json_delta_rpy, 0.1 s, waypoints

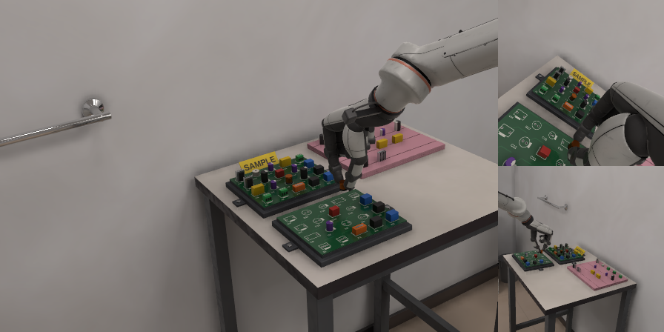R 646 173 87, 6 2 -100, 100 2 6, 1, tips 21 50 177, 23 82 179, 9 64 89, -15 61 79, -31 60 72. Base. Camera -234 803 654, 81 -39 -44, -46 -88 -8

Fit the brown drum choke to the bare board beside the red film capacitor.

{"arm": {"position": {"x": -52.5, "y": 31.2, "z": -9.5}, "rotation": {"roll": -0.6, "pitch": 1.1, "yaw": 0.0}, "grip": 0.00, "thumb": {"thumb_x": 0.8, "thumb_y": 11.3, "thumb_z": -3.1}, "index": {"index_x": 1.1, "index_y": -11.7, "index_z": -3.7}, "middle": {"middle_x": 0.0, "middle_y": 0.0, "middle_z": -0.2}, "ring": {"ring_x": -0.4, "ring_y": 0.5, "ring_z": -0.3}, "little": {"little_x": 0.7, "little_y": -0.1, "little_z": 0.0}}, "base": {"forward": -0.1, "left": 0.0, "turn_left": 0.0}}
